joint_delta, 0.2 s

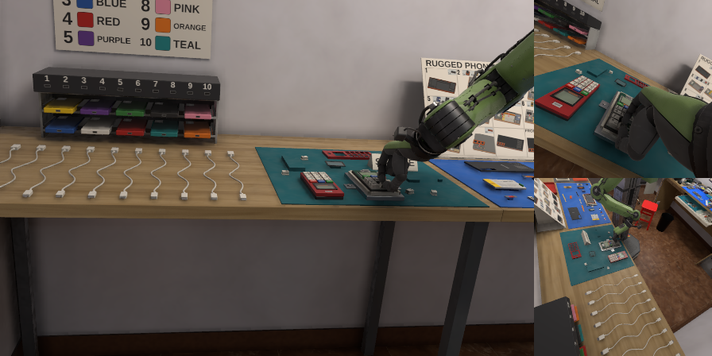R joints -30 48 124 -114 132, 236 -465 23, 8 -23 -97, -38 -91 18, 1, tips 17 35 106, 18 57 108, 6 45 64, -10 43 57. Torso joints 689. Base. Camera 981 270 355, -50 -81 -31, -86 50 7

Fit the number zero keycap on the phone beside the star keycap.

R500500501500500500t500499500i500501500m500500500r500500500 B500500500
